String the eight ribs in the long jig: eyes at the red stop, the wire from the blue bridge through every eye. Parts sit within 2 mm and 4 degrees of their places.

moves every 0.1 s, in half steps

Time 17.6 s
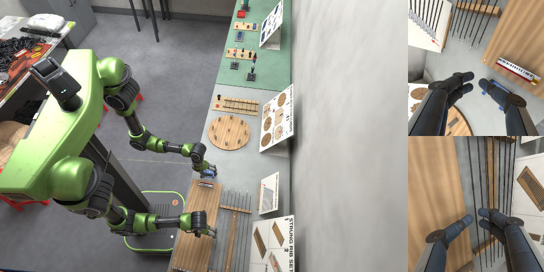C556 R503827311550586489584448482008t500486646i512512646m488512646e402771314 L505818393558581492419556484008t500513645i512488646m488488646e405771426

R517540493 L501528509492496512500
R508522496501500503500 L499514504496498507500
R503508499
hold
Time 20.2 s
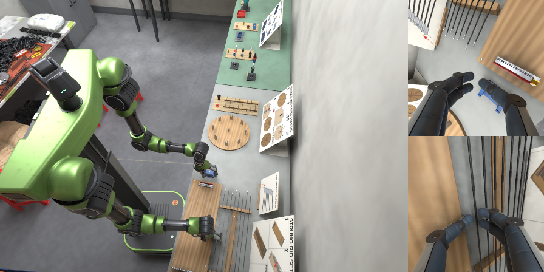C556 R508837309549587490585450482007t500487646i512512646m488512646e410771314 L506821394554584491416552482008t500513645i512488646m488488646e407771425

Rt500505500i500496500m500496500
Rt500505500i500495500m500495500
Rt500502499i500499500m500499500
Rt500505497i500497498m500497498
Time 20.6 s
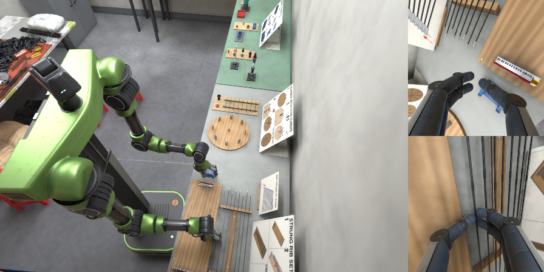C556 R508837309549587490585450482001t500491646i512509647m488509647e410771314 L506821394554584491416552482008t500513645i512488646m488488646e407771425

hold
Rt500506498i500496499m500496499
Ri500496499m500496499
hold
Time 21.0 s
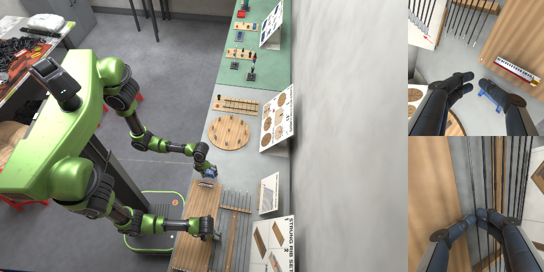C556 R508837309549587490585450482000t500492645i512509647m488509647e410771314 L506821394554584491416552482008t500513645i512488646m488488646e407771425

hold
R498480499
R495462503
R474446509500496500500
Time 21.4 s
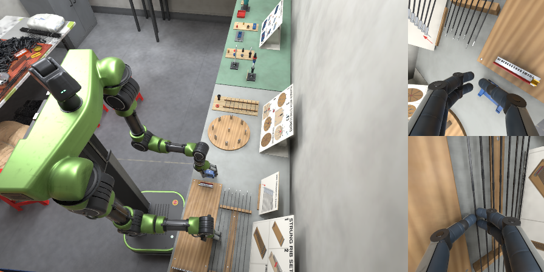C556 R508835309549587490585450482000t500492646i512509647m488509647e410771314 L506821394554584491416552482008t500513645i512488646m488488646e407771425

R446446518500492500500
R423462526500488500500
R413482529500486500500
R428502523500488500500
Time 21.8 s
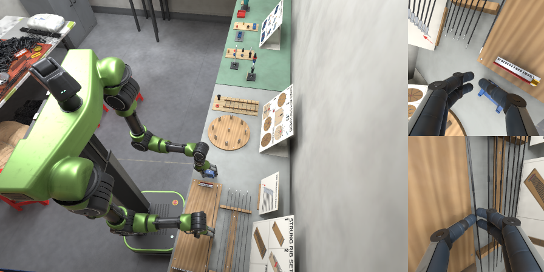C556 R498828312549587492586450486000t500492646i512509647m488509647e400771314 L506821394554584491416552482008t500513645i512488646m488488646e407771425

R451512516
R477512507
R491508503
hold
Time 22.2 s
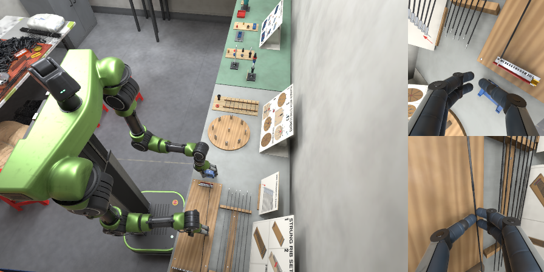C556 R492830314549587494586450489000t500492646i512509647m488509647e394771314 L506821394554584491416552482008t500513645i512488646m488488646e407771425

hold
hold
hold
hold
hold
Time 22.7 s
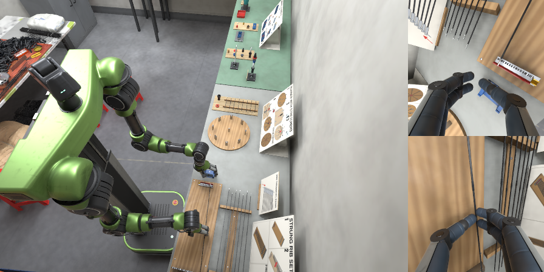C556 R492830314549587494586450489000t500492646i512509647m488509647e394770314 L506821394554584491416552482008t500513645i512488646m488488646e407771425

R503504497
R506510494
R509516492
R506518495
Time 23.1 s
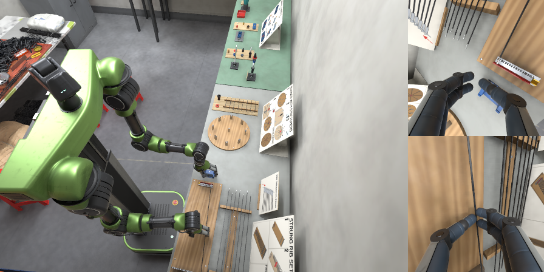C556 R493831314549587494586450489000t500492646i512509647m488509647e395771314 L506821394554584491416552482008t500513645i512488646m488488646e407771425

R501518498
R498516499
hold
hold
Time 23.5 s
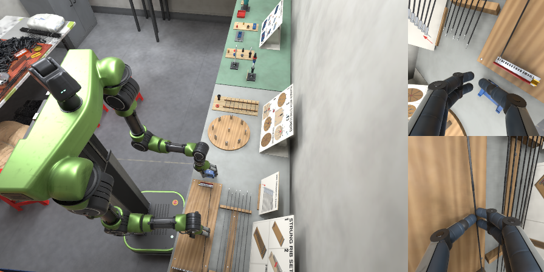C556 R494834313549587494586450489000t500492646i512509647m488509647e395771314 L506821394554584491416552482008t500513645i512488646m488488646e407771425

hold
hold
Rt500502499i500498499m500498499
R498496499t500500499i500499500m500499500
R498492499t500498500i500502500m500502500
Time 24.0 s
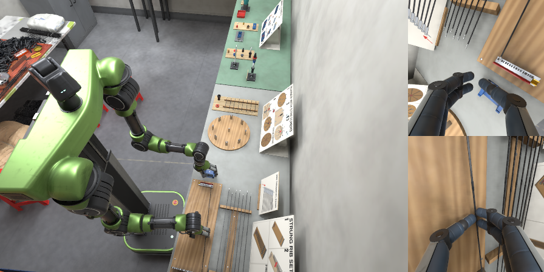C556 R494834313549587494586450489001t500491646i512509647m488509647e395771314 L506821394554584491416552482008t500513645i512488646m488488646e407771425

R497486501t500497500i500503500m500503500
R496474501t500496500i500505500m500505500
R502462501i500503500m500503500
R530464499500504500500
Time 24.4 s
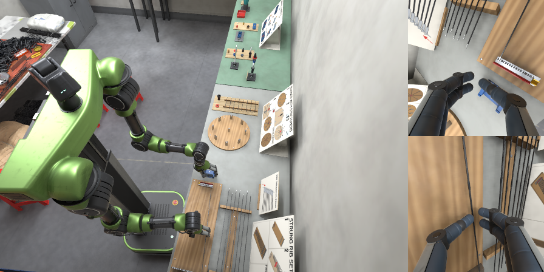C556 R494830313549587494586450489008t500487646i512513647m488513647e395771314 L506821394554584491416552482008t500513645i512488646m488488646e407771425

R564474497500508500500
R589492497500512500500
R593504498500512500500
R571512500500510500500
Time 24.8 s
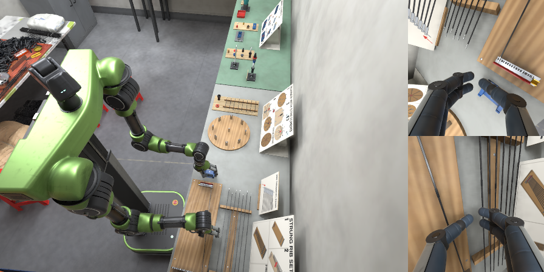C556 R507829312549587491585451484009t500487646i512513647m488513647e407771314 L506821394554584491416552482008t500513645i512488646m488488646e407771425

R546516500
R520512498
hold
hold
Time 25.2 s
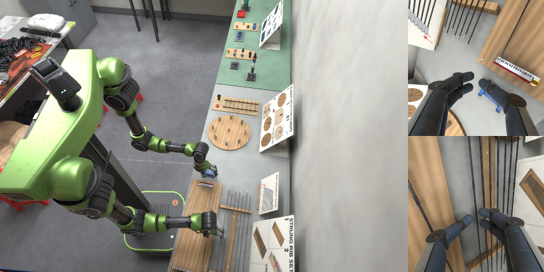C556 R512831312548587490585450482009t500487646i512513647m488513647e413771314 L506821394554584491416552482008t500513645i512488646m488488646e407771425

hold
R499500502
hold
R503508503
R511520504
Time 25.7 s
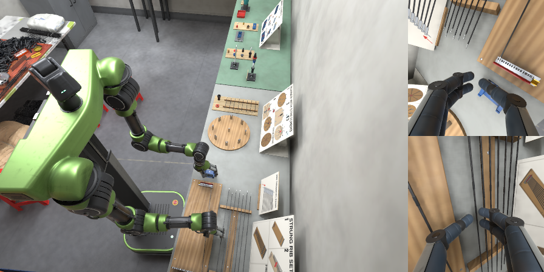C556 R512831312549587490585450482009t500487646i512513647m488513647e413771314 L506821394554584491416552482008t500513645i512488646m488488646e407771425

R518532504
R519534500
R515526499
R507516498
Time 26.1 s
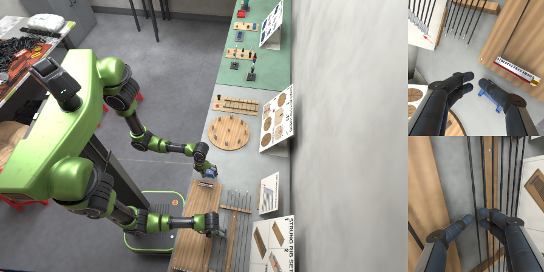C556 R515837312548587490585451482009t500487646i512513647m488513647e417771315 L506821394554584491416552482008t500513645i512488646m488488646e407771425

hold
hold
hold
Rt500505500i500496500m500495500
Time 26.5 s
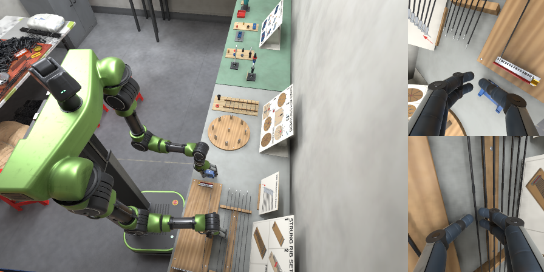C556 R515837312549587490585450482009t500487646i512513647m488513647e417771315 L506821394554584491416552482008t500513645i512488646m488488646e407771425

Ri500495500
Rt500505500i500495500m500495500
Rt500505500i500494500m500494500
Rt500502499i500498499m500498499
